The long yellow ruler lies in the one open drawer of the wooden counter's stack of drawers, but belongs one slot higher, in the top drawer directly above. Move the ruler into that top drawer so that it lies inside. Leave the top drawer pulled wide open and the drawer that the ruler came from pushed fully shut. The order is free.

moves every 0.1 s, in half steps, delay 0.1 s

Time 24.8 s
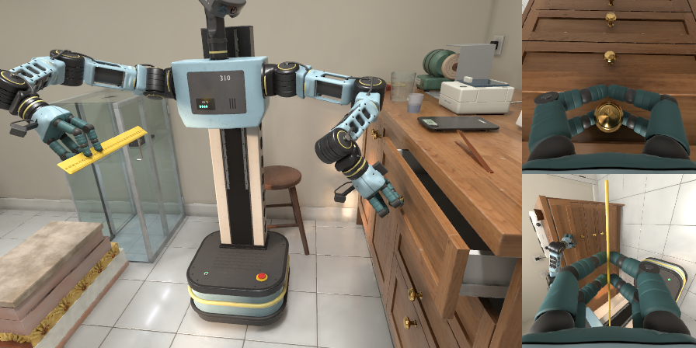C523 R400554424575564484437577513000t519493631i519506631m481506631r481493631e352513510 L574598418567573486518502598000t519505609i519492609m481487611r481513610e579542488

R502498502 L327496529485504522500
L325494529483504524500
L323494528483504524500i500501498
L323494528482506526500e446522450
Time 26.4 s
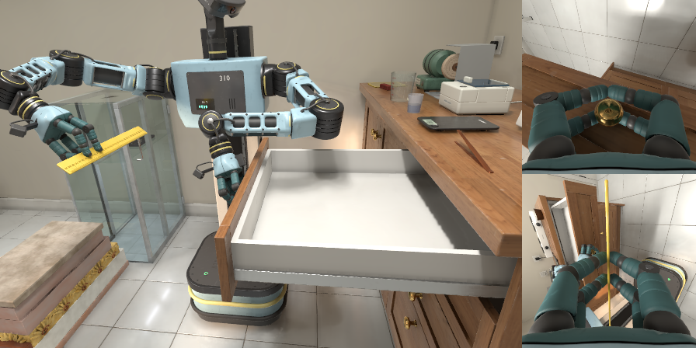C523 R400554424575564484437577513000t519493630i519506631m481506631r481493631e353513509 L482597431528585456516542590000t519505608i519492608m481488610r481512609e543551464

hold
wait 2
L496498503t500501500i500500499m500502498r500498499
L494498503t500504500i500497500m500501498r500499499e493490495
L492498503t500517501i500484501m500489499r500511500e491490495
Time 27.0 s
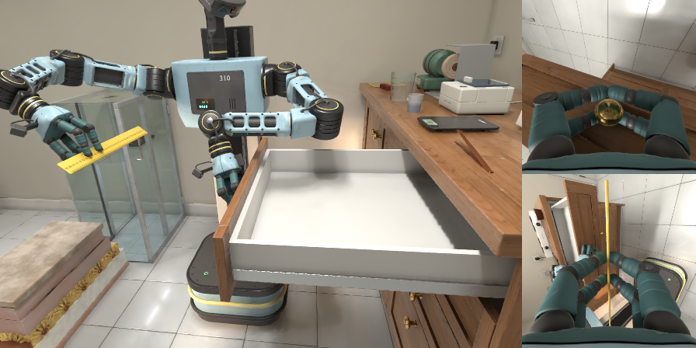C523 R400554424575564484437577513000t519493630i519506631m481506631r481493631e353513509 L481597431527585455515542589000t519506609i519492608m481487610r481512609e542552464

Lt500522504i500479504m500485502r500516503e493490495
Li500483504m500484503r500517503
Li500491502m500487502r500513502
Lm500496501r500505501
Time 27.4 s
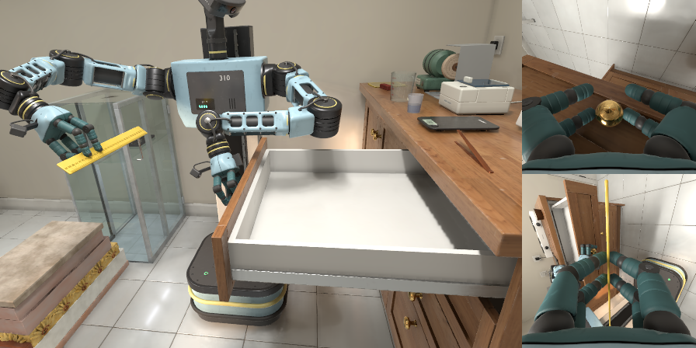C523 R400554424575564484437577513000t519493630i519506631m481506631r481493631e352513509 L480597431527585455515542589038t519527612i519473612m481473612r481528612e541550464

Lt500507505i500492506m500492506r500509506
L497490504t500510508i500490508m500490508r500510508
L491478505m500492506r500508506e491482493
L479458505t500504503e478458485
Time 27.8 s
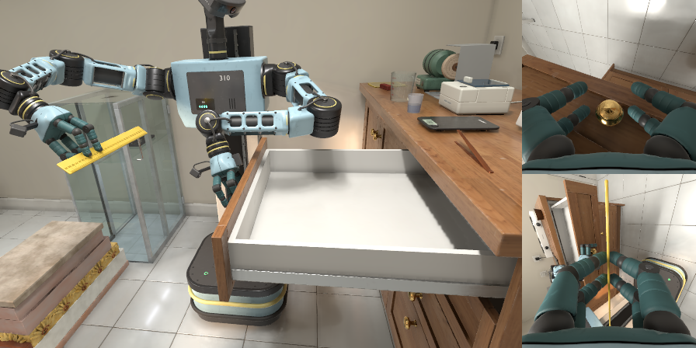C523 R400554424575564484437577513000t519493630i519506631m481506631r481493631e352513509 L480596431527585455515542589055t519536619i519465618m481464618r481536618e541550463

L467438508e464434479
L457426508e455420478
L452422510e452410479
Re503504496 L460434509e459424486
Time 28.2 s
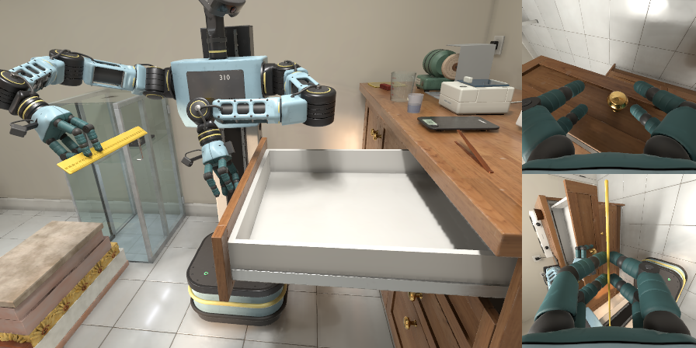C523 R400554424575564484437577513000t519493630i519506631m481506631r481493631e352512509 L474587432527585455515542589060t519538620i519462620m481462620r481538620e537542461

L471452506e469444494
L485472504
L494486503
Rt500513494m500476485
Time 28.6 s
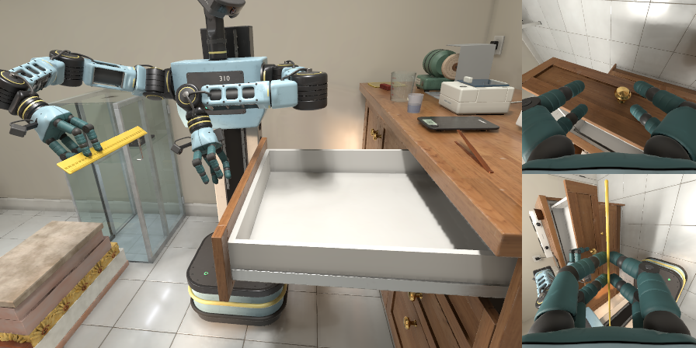C523 R400554424575564484437577513000t519493630i519506631m481506631r481493631e353513509 L470580433528585455516542589060t519538620i519462620m481462620r481538620e531531459

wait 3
L502500502
hold
L504502503
hold
hold
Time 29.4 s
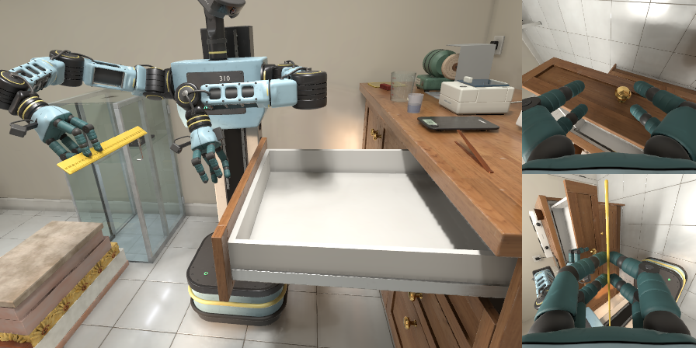C523 R400554424575564484437577513000t519493630i519506631m481506631r481493631e353513510 L469579433527585455515542589060t519538620i519462620m481462620r481538620e531531459

hold
hold
Lt500504504i500496504m500496504r500504504
Lt500513509i500487509m500487509r500513509
Lt500519510i500480510m500480510r500519510
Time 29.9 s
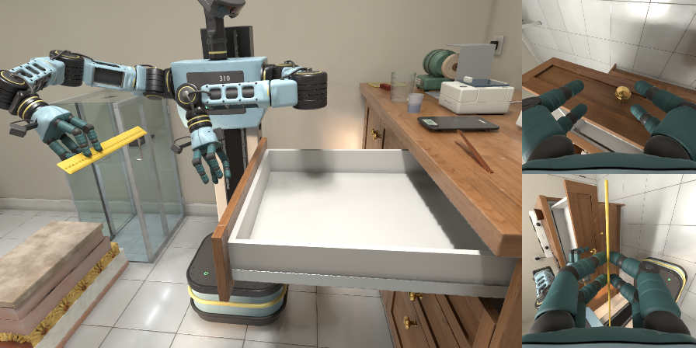C523 R400554424575564484437577513000t519493630i519506631m481506631r481493631e353513509 L470580433527585455515542589065t519541623i519460622m481460622r481541622e531531459

Lt500519506i500478507m500478507r500522507
Lt500511503i500484503
Lt500508501m500491501r500509501
Lt500504500
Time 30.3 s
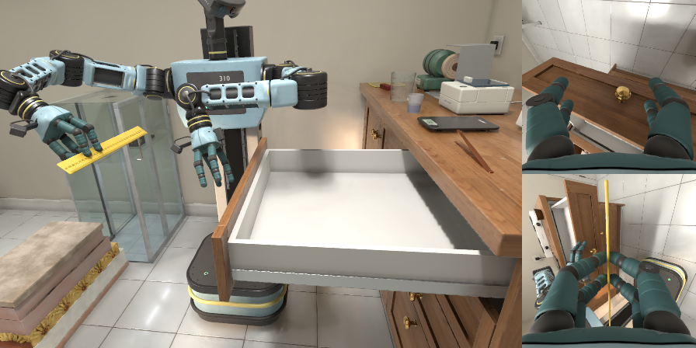C523 R400554424575564484437577513000t519493630i519506631m481506631r481493631e353513509 L470580433527585455515542589110t519562631i519436631m481436631r481564631e531531459

hold
L502498500t500495499i500506500m500507500r500494500
L504488503498500502500t500489500i500512500m500512500r500488500
R504498503 L504476503496498503500t500488500i500512500m500512500r500489500e508478501
R510498503500506500500 L505452505493498505500t500488500i500511500m500511500r500489500e507446505
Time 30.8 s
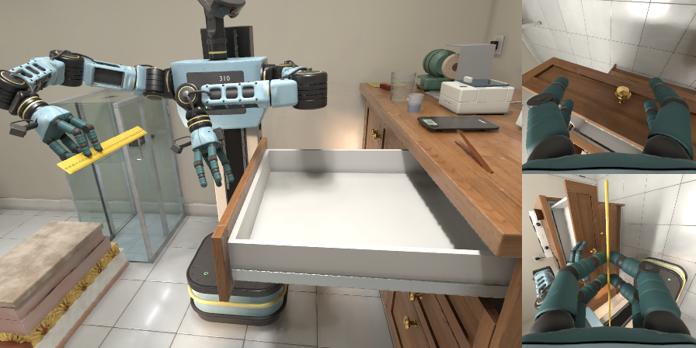C523 R400554424575564484437577513000t519493630i519506631m481506631r481493631e353513509 L470579433527585455515542589104t519560631i519440631m481440631r481560632e531531459

R520498505502516500500 L509428507491496509500t500489500i500511500m500511500r500489500e517422510
R540498505502532502500e484496528 L513400512484494512500t500489500i500511500m500511500r500489500e523396521
R559494508502548502500e481488540 L520378519479492517500t500489500i500511500m500511500r500489500e534384533
R579494511503564504500e482480544 L528368528473488523500t500489500i500511500m500511500r500489500e546382545
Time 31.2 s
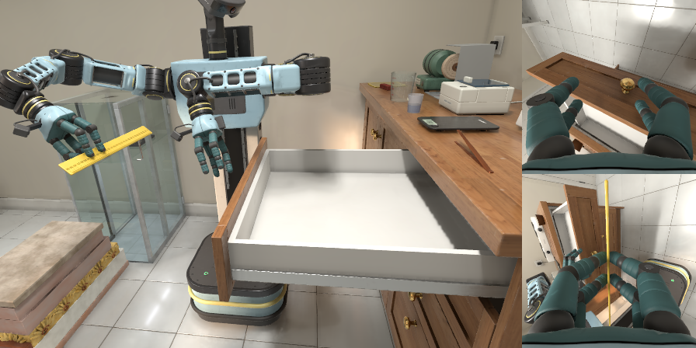C523 R402554424573565479438576518000t519493630i519506631m481506631r481493631e351512512 L470570434525584451512547587075t519545631i519453631m481454631r481547632e533520460

R595492513503576504500e493464535 L539370538468486526500t500488500i500511500m500511500r500489500e559396554
R605490512503582504500e517438521 L548390547466484528500t500488500i500511500m500511500r500489500e566426551
R611488513502584502500e554400501 L552416549468486528500t500493500i500512500m500512500r500488500e567456545
R613488513502582502500e612350491 L545446542475488523500t500494500i500505500m500505500r500493500
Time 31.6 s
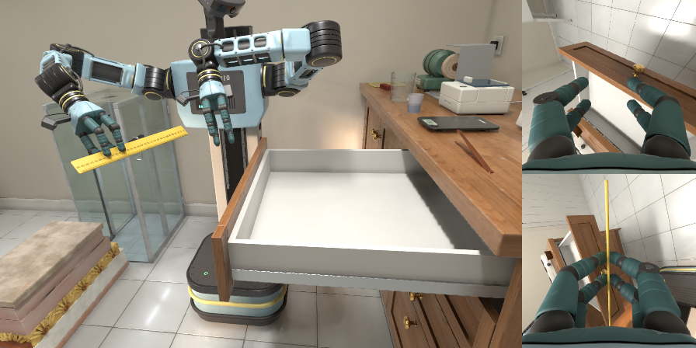C523 R414554425558568456447573543000t519493630i519506631m481506631r481493631e350507518 L475549438517578439499562579048t519530631i519466632m481466631r481534632e542503468

R609490515502578500500e679316492 L534468531482492516500i500506500m500506500r500494500
R595492513502574502500e702334495 L522484519489494509500t500495498i500507498m500507498r500493498
R581494511502570502500e681388492 Lt500499500i500503500m500503500r500497500
R563496509502558502500e625446487 L504502501i500501500m500501500r500499500
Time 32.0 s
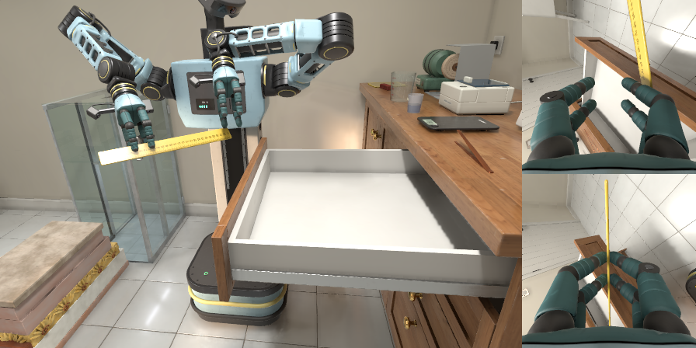C523 R432553425533570436468572562000t519493630i519506631m481506631r481493631e372482516 L481542444513571431488570570033t519524631i519474631m481475631r481525631e550501472

R546498506500544500500e575480482 L501512490
R528498504 L503522478
R514498504500514498500 L504532470
L507538465
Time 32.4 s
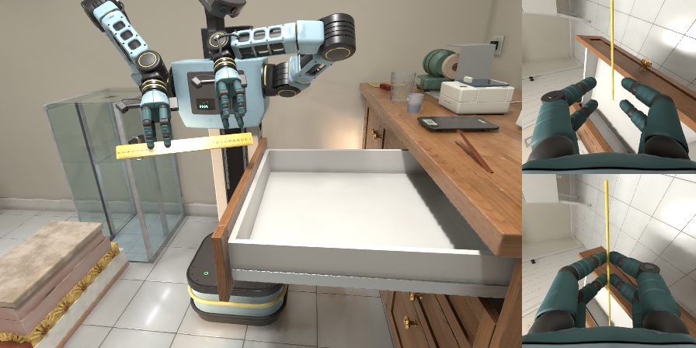C523 R440553426514571430485571569000t519493630i519506631m481506631r481493631e388475514 L482544442513571431487571570032t519524631i519475631m481476631r481524631e550502472

R502498502 L507540463
L507536465
L506530471
L504520482
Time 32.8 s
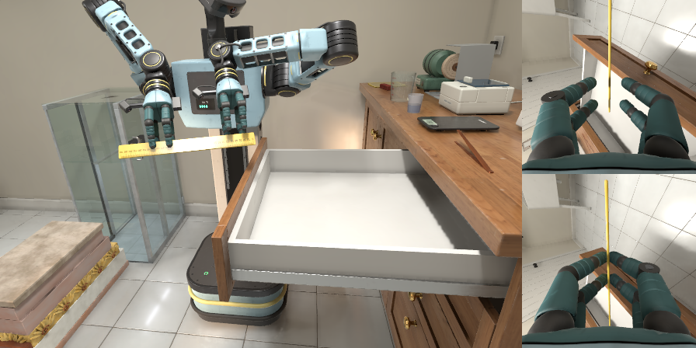C523 R440553426513571430487571570000t519493630i519506631m481506631r481493631e389475514 L483550436513571431487570570032t519524631i519475631m481476631r481524631e552505471

hold
hold
hold
hold
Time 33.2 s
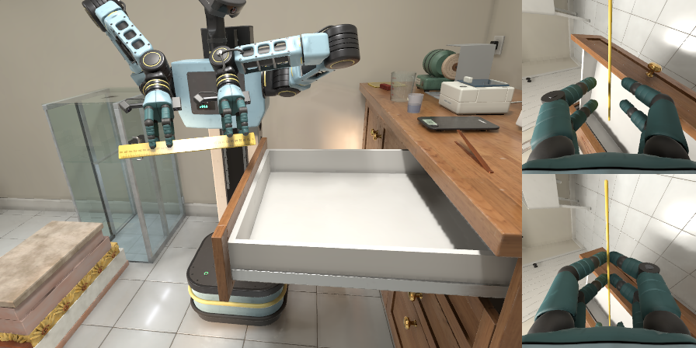C523 R440552426513571430488571570000t519493630i519506631m481506631r481493631e389475514 L484552434513571431487571570032t519524631i519475631m481476631r481524631e552507471

hold
hold
R498498502 L498498502
R496498501 L496498501
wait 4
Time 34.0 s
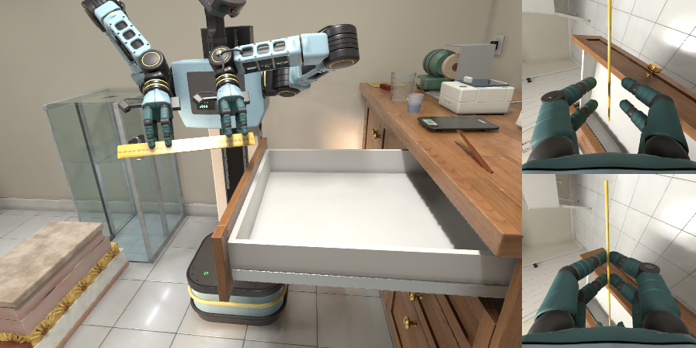C523 R440552426513571430488571570000t519493630i519506631m481506631r481493631e389475514 L483552434513571431487571570032t519524631i519475631m481476631r481524631e552507470

Lt500494500i500505500m500505500r500495500
hold
Lt500494500i500505500m500505500r500495500
Lt500494500i500505500m500505500r500495500
Lt500494500i500505500m500505500r500495500
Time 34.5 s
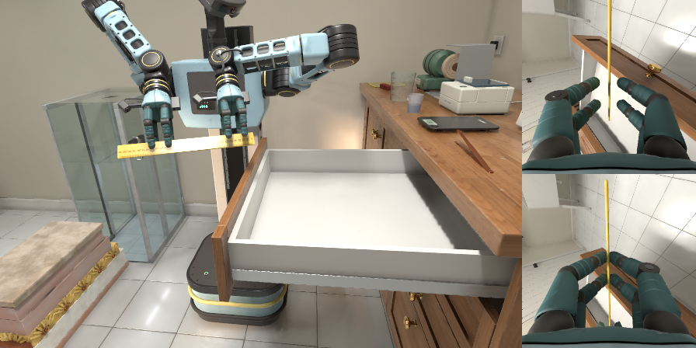C523 R440552426513571430488571570000t519493630i519506631m481506631r481493631e389475514 L483552434513571431487571570021t519517631i519480631m481481631r481519631e552507470

Lt500494500i500505500m500505500r500495500
Lt500494500i500505500m500505500r500495500
Lt500494500i500505500m500505500r500495500
Lt500494500i500505500m500505500r500495500
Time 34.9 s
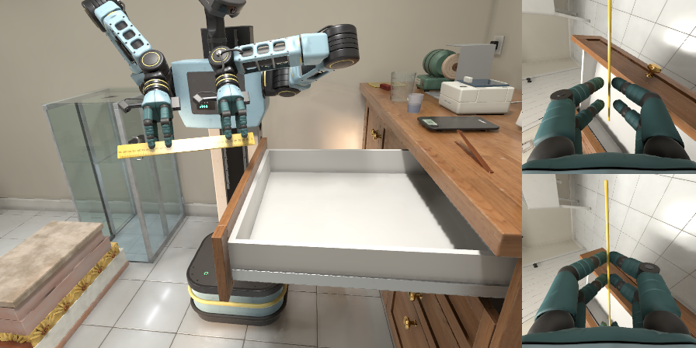C523 R440552426513571430488571570000t519493630i519506631m481506631r481493631e389475514 L483552434513571431487571570007t519510631i519486631m481486631r481513631e552507470

Lt500495500i500505500m500505500r500495500
Lt500499500i500505500m500505500r500495500
Lt500500499i500501500m500501500r500495500
Lt500493497i500507497m500507497r500494497
